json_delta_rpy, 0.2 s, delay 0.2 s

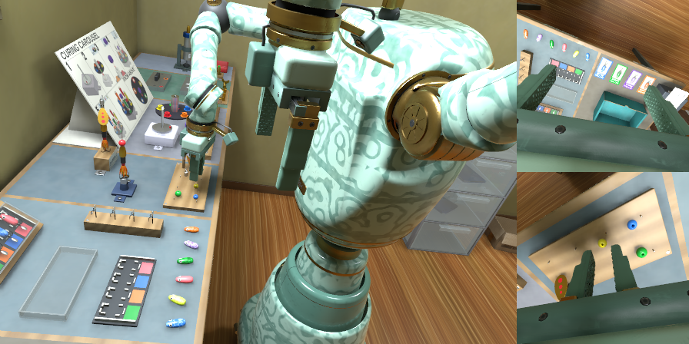R 389 -123 56, 1 0 -100, 41 91 0, 22. L 339 312 382, 0 0 -100, 0 100 0, 110. Base. Camera 456 663 578, -24 -81 -53, -97 18 16

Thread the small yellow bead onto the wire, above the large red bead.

{"right": {"position": {"x": 0.1, "y": -0.5, "z": -11.5}, "rotation": {"roll": 0.1, "pitch": 0.3, "yaw": -0.3}}}
